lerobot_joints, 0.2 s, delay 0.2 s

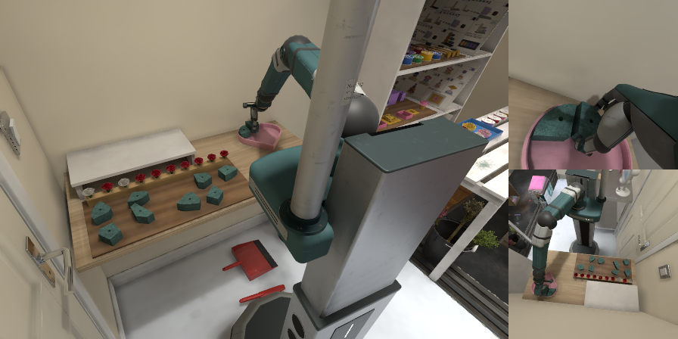R joints 11 76 62 5 7, 771 -118 66, 3 7 -100, 96 -29 0, 40, tips 15 9 124, 14 84 125, 6 44 71. Torso joints 833. Base. Camera -331 417 734, 70 -36 -61, -41 -91 6
{"j1.pos": 10.9, "j2.pos": 76.4, "j3.pos": 61.5, "j4.pos": 4.7, "j5.pos": 7.3, "grip.pos": 42, "thumb_x.pos": 15.0, "thumb_y.pos": 8.7, "thumb_z.pos": 124.2, "index_x.pos": 14.5, "index_y.pos": 83.7, "index_z.pos": 124.9, "middle_x.pos": 6.2, "middle_y.pos": 43.6, "middle_z.pos": 70.5, "t1.pos": 832.9, "forward.pos": 0.0, "left.pos": 0.0, "turn_left.pos": 0.0}

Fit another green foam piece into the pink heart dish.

{"j1.pos": 10.9, "j2.pos": 79.2, "j3.pos": 59.2, "j4.pos": 4.1, "j5.pos": 7.4, "grip.pos": 26, "thumb_x.pos": 15.2, "thumb_y.pos": 10.6, "thumb_z.pos": 124.2, "index_x.pos": 14.7, "index_y.pos": 80.6, "index_z.pos": 124.9, "middle_x.pos": 6.1, "middle_y.pos": 43.6, "middle_z.pos": 70.4, "t1.pos": 833.0, "forward.pos": 0.0, "left.pos": 0.0, "turn_left.pos": 0.0}
